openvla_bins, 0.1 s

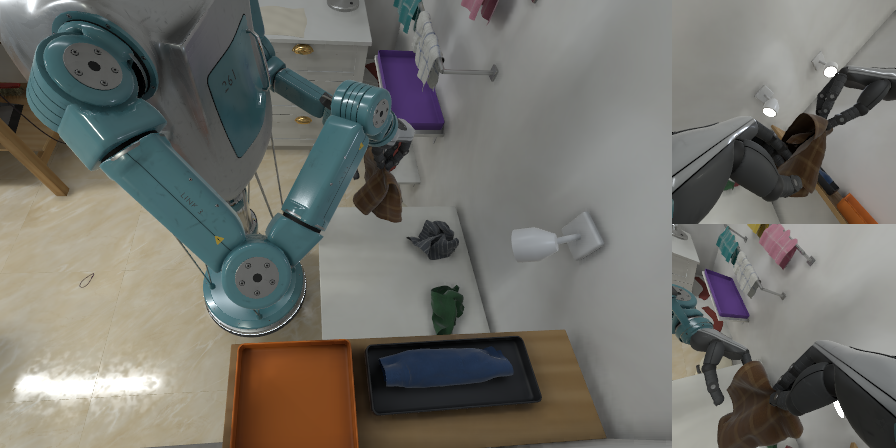R 101 -129 718, -7 50 86, 83 -44 33, 0, tips 15 38 125, 18 51 126, 4 48 125. L 68 -113 812, -18 87 -47, -98 -16 9, 24, tips 15 -27 124, 21 -66 125, 4 -67 125. Base. Camera 1079, 8 -51 -86

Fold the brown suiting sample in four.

128 128 128 128 128 128 0 128 128 128 128 128 128 128 128 128 128 128 128 128 128 128 63 128 128 128 128 128 128 128 128 128 128 128 128
